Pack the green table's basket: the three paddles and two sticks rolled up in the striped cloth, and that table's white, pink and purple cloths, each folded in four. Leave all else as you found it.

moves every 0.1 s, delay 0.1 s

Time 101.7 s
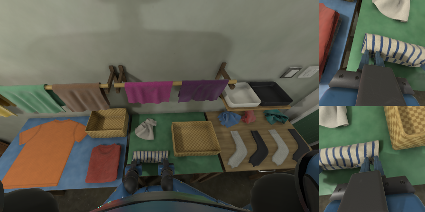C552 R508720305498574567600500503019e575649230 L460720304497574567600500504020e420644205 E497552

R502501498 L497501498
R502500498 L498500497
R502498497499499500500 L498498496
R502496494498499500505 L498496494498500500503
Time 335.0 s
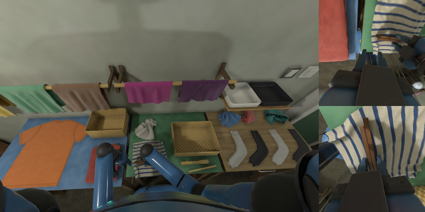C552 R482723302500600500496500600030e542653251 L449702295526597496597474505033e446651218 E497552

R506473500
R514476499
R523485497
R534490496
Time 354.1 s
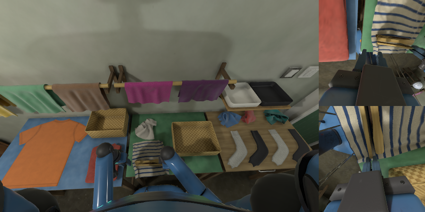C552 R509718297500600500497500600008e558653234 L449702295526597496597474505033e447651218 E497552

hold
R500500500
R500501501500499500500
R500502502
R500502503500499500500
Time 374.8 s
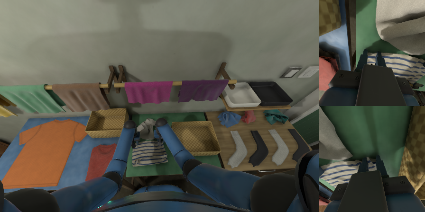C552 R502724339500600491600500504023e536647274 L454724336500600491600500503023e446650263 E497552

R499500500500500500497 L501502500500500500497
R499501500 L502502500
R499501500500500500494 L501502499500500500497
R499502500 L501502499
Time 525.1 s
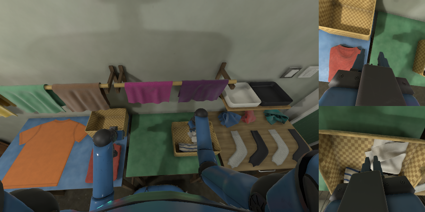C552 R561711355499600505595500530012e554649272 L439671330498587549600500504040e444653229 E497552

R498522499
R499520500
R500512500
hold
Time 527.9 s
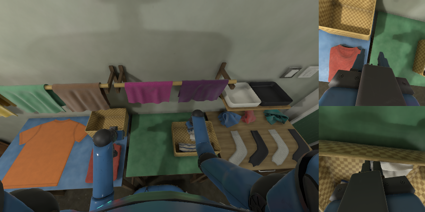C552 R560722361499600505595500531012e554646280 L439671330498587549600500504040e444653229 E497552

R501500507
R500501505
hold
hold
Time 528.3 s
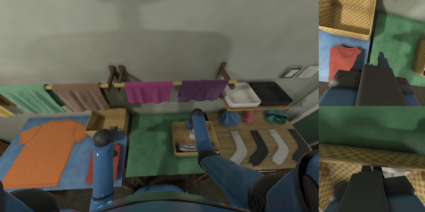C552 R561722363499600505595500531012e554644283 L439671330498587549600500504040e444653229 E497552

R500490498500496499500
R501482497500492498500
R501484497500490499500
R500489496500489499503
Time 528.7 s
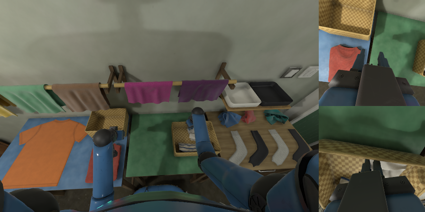C552 R561717362500600505592498539012e554645281 L439671330498587549600500504040e444653229 E497552

R500492496500487499500
R500493495499486500507
R500494495499485500500
R499495495499484499511
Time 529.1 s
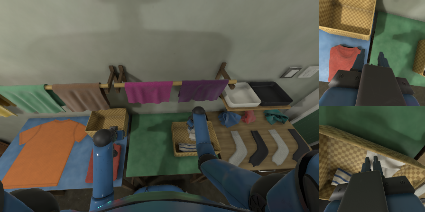C552 R561713361500600504582498557017e554646279 L439671330498587549600500504040e444653229 E497552

R499496496499484499500
R500496497499484499504
R500497496499484499500
R500498496499484500503
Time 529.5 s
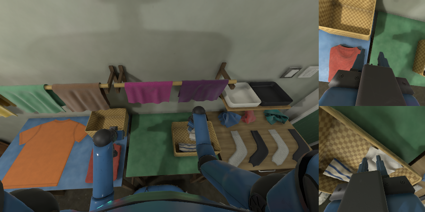C552 R561712359500600503565498576027e554647278 L439671330498587549600500504040e444653229 E497552

R500498497499485500500
R500499498499485500500
R500500498500485500500
R500501498500486499505
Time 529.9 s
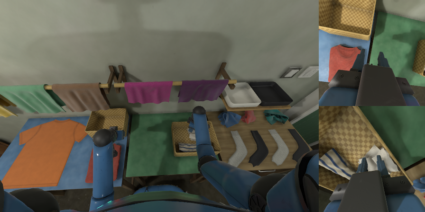C552 R560711358500600502545499589030e554647277 L439671330498587549600500504040e444653229 E497552

R500502499499486499500
R500502499499485500500
R500502499500485500500
R500503499500486500504
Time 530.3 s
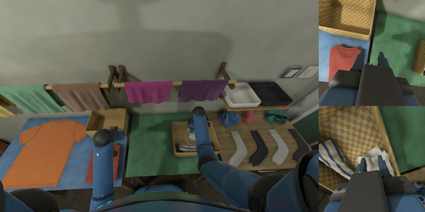C552 R561712357500600501524499597035e554647277 L439671330498587549600500504040e444653229 E497552

R500503499499487500500
R500502499499488500500
R500502499500490500500
R500501499500493500500
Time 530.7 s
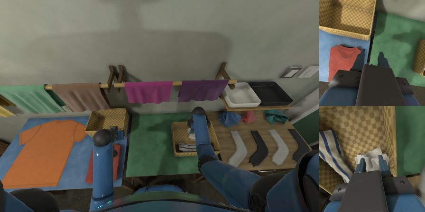C552 R560713357500600500505500600039e554647278 L439671330498587549600500504040e444653229 E497552

hold
R500500500500499500500
hold
hold
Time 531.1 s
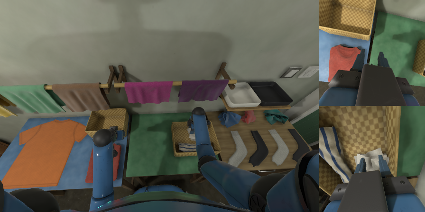C552 R560714357500600500500500600039e554647277 L439671330498587549600500504040e444653229 E497552

R500504500500500500505
R500509499500500500511
R500511499
R501512499500501500515
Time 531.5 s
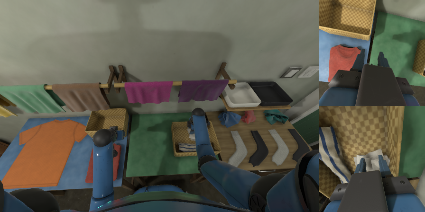C552 R560716356500600500500500600043e554647278 L439671330498587549600500504040e444653229 E497552

R501511499
R500509499501500500500
hold
hold
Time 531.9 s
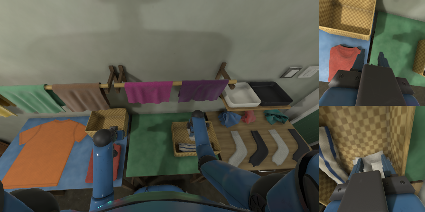C552 R561721356500600500500500600054e554647278 L439671330498587549600500504040e444653229 E497552

hold
hold
R500501500
R500502500
R500502500
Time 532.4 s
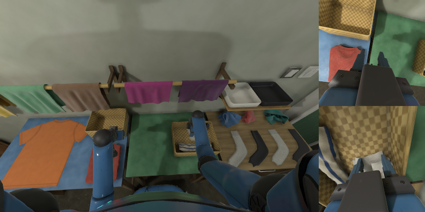C552 R561721356500600500500500600054e554647278 L439671330498587549600500504040e444653229 E497552

R500502500
hold
R500501500
hold
R500502500
R500502499500500500508
R501502497
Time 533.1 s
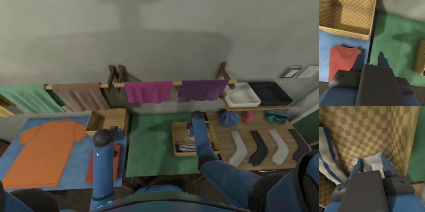C552 R561722356500600501500499600054e554647278 L439671330498587549600500504040e444653229 E497552

R501502495500500500516
R500502494
R500502494500500500516
R500501494
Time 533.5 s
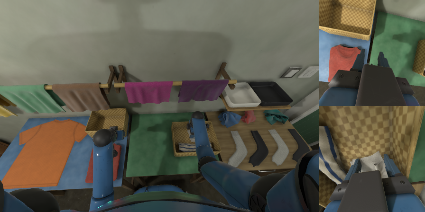C552 R561722355500600501500499600070e554647276 L439671330498587549600500504040e444653229 E497552

R501501495500500500509
R501502495
R500502495500500500508
R500501494
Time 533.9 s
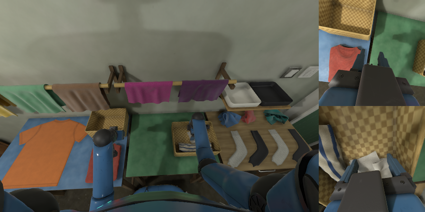C552 R561722353500600501500499600086e554648274 L439671330498587549600500504040e444653229 E497552

R500500495
R500498497
R500498499
hold
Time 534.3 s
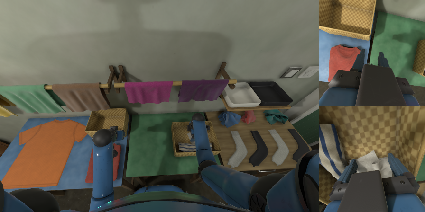C552 R561722351500600500500500600094e554649273 L439671330498587549600500504040e444653229 E497552

R500499500
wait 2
R500499500
R500494500
R500490500
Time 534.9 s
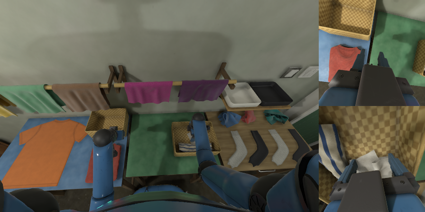C552 R561721351500600500500500600094e554649272 L439671330498587549600500504040e444653229 E497552

R500488499
R499489498499500500489
R497492496
R496495494499500500467
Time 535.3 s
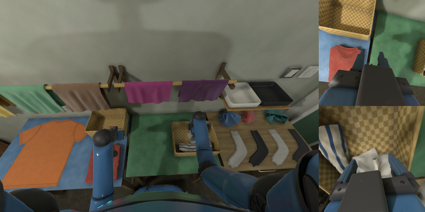C552 R560716351500600500500500600094e553649272 L439671330498587549600500504040e444653229 E497552

R495497490498500500500
R494497488498500500460
R494498488498500500460
R495498491499500500460
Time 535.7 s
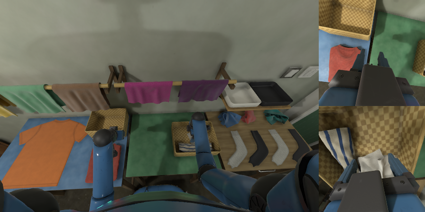C552 R558715346500600497500503600086e553650269 L439671330498587549600500504040e444653229 E497552

R497499495499500500467
hold
hold
hold
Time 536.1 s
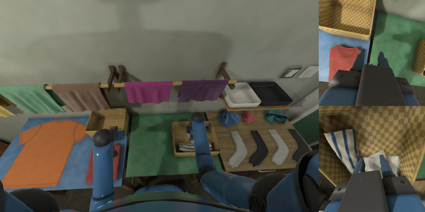C552 R557714344500600496500504600046e552651267 L439671330498587549600500504040e444653229 E497552

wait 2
R500502499501500500497
R500505498501501500500
R501508498501502501500
R501509498502503501489
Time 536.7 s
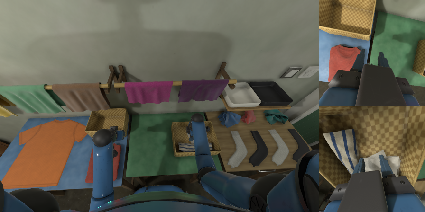C552 R557715344500600497501503600042e552651266 L439671330498587549600500504040e444653229 E497552

R501509497502503500500
R501509497502503500497
R501507498
R501505498501501500500
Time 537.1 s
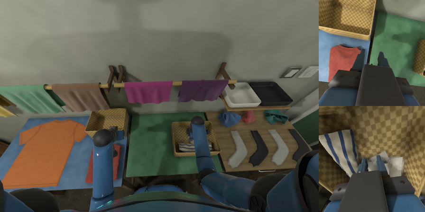C552 R557720343500600500505500600028e552651264 L439671330498587549600500504040e444653229 E497552

R501503499
hold
R500500500
hold
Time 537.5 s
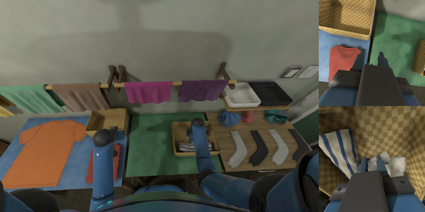C552 R558721342500600501506500600028e552651263 L439671330498587549600500504040e444653229 E497552

hold
R500501500
R500502500
R500502500
R500502500
hold
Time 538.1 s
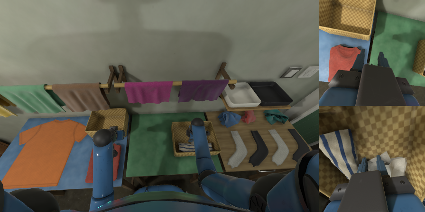C552 R558722342500600501506499600028e552651263 L439671330498587549600500504040e444653229 E497552

R500501499500501500494
hold
R500501500
R500502500
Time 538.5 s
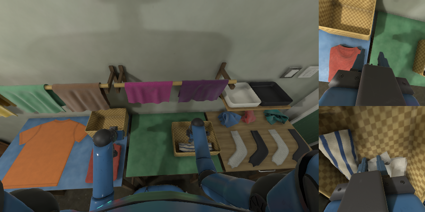C552 R558722342500600501507499600028e552651263 L439671330498587549600500504040e444653229 E497552

R500502500500499500497
R500501500500499500496
R500501500500500500495
hold
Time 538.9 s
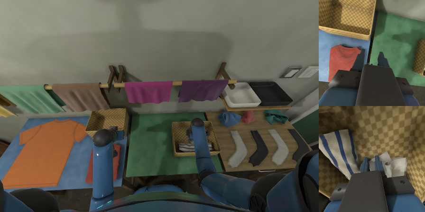C552 R558722343500600500506500600019e552651264 L439671330498587549600500504040e444653229 E497552

R501502500500500500495
hold
R501502500500500500497
hold
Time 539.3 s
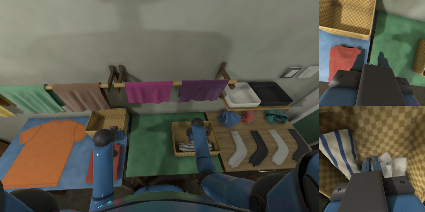C552 R558722343500600500507500600011e552651264 L439671330498587549600500504040e444653229 E497552

R500502501500500501497
hold
R501502500
hold
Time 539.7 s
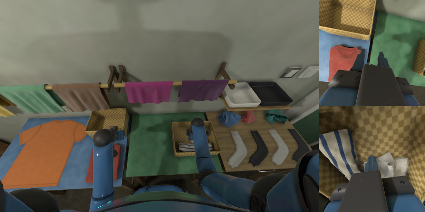C552 R558722343500600500507500600000e552651264 L439671330498587549600500504040e444653229 E497552

hold
hold
hold
hold
hold
R500503499
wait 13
R501504500
hold
R500503499
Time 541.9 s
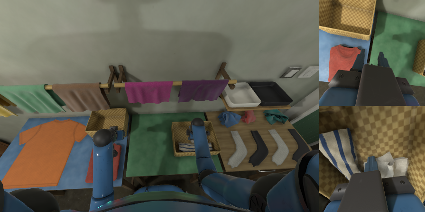C552 R558722343500600501507499600000e553651264 L439671330498587549600500504040e444653229 E497552

hold
hold
hold
R500502499
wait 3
R500503499
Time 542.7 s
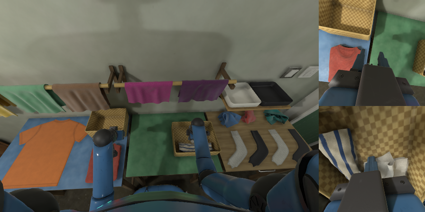C552 R558722343500600501507499600000e553651264 L439671330498587549600500504040e444653229 E497552

hold
hold
R501502500
hold
R500503499
R500502499
hold
hold
hold
R500503499
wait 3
R500502499
hold
hold
R500503499
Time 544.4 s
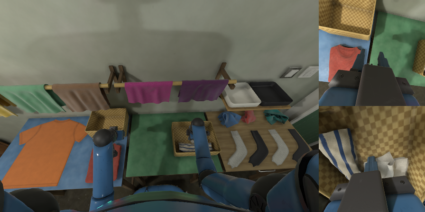C552 R558722343500600501507499600000e553651264 L439671330498587549600500504040e444653229 E497552

hold
hold
R500502499
hold
hold
R500503499
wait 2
R500495500500500500507
R500491500499500500510
R501488501
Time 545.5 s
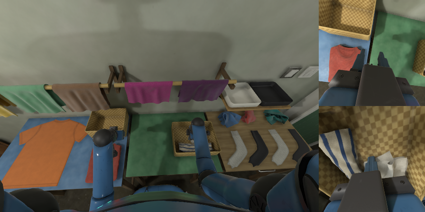C552 R558721343500600501507499600000e552651263 L439671330498587549600500504040e444653229 E497552

R501486502499500500521
R502488505500500500500
R504491508501499500525
R507492512501497500500
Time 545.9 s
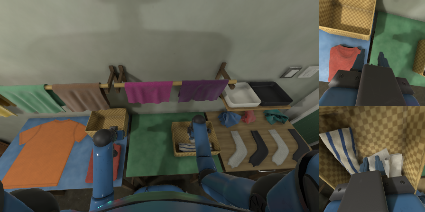C552 R559716344500600500506500600028e553651265 L439671330498587549600500504040e444653229 E497552

R509493516501496500506
R510496517501497500500
R510498517500496500500
R509504515500496500500
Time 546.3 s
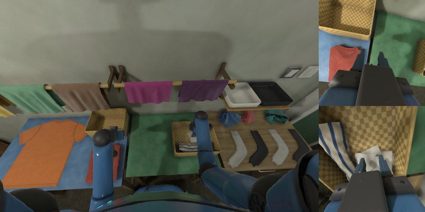C552 R563713351500600501501499600040e554650270 L439671330498587549600500504040e444653229 E497552

R508510512501496500500
R505517506
R502519502
R500512500500500499500
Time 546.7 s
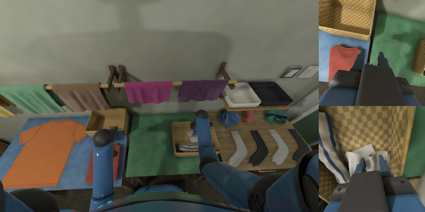C552 R566719355499600501496499600040e555647276 L439671330498587549600500504040e444653229 E497552

hold
hold
hold
hold
R500500500500500500490
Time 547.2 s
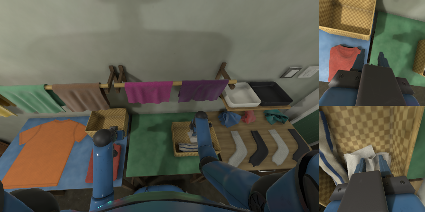C552 R566721355500600501496499600040e555647277 L439671330498587549600500504040e444653229 E497552

R500500500500500500490
R500499500500500500490
hold
R500500500500500500467
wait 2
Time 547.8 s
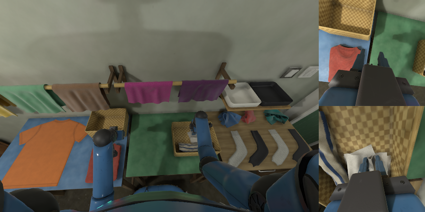C552 R566721355500600501496499600016e555647277 L439671330498587549600500504040e444653229 E497552

hold
hold
R500501499
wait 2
R493498499
R485496498
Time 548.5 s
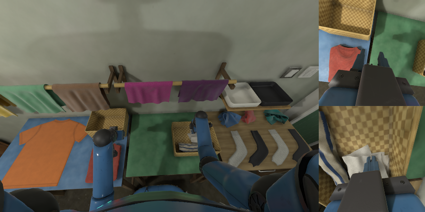C552 R566721355500600502496498600003e555647277 L439671330498587549600500504040e444653229 E497552

R480495499500500501500
R478495499
R477496499
R477498499
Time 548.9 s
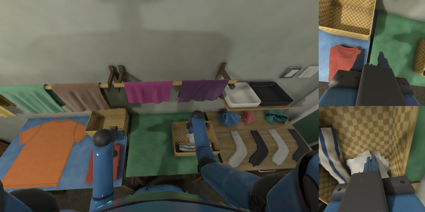C552 R558719355500600501496499600003e553648275 L439671330498587549600500504040e444653229 E497552

R477499499
R476499499
R477499499
R479499498
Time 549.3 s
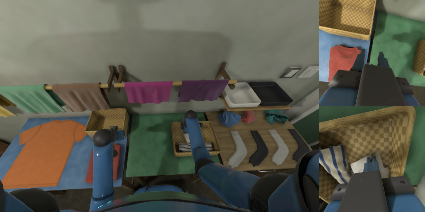C552 R547718355500600501496499600003e550648275 L439671330498587549600500504040e444653229 E497552

R483499499
R487500499
R493500500
hold
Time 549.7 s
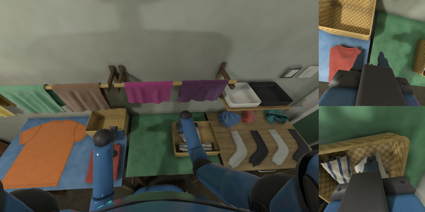C552 R539718354500600501497499600003e548648275 L439671330498587549600500504040e444653229 E497552

hold
hold
R503492500501500500500
R506485500502500500500
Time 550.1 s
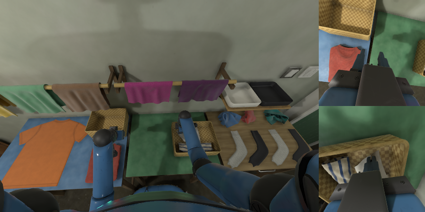C552 R539718354499600502496498600003e547648275 L439671330498587549600500504040e444653229 E497552

R507481500502500500500
R508479500502500499500
R510479501503500499500
R511481501
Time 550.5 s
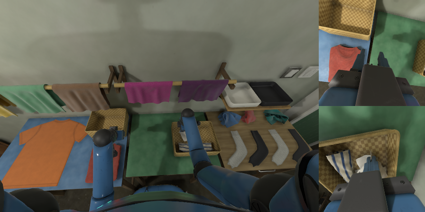C552 R542709355500600505496495600003e548649272 L439671330498587549600500504040e444653229 E497552

R514485500502500500500
R517487501502500500500
R521489501502500500500
R523489502502500500500
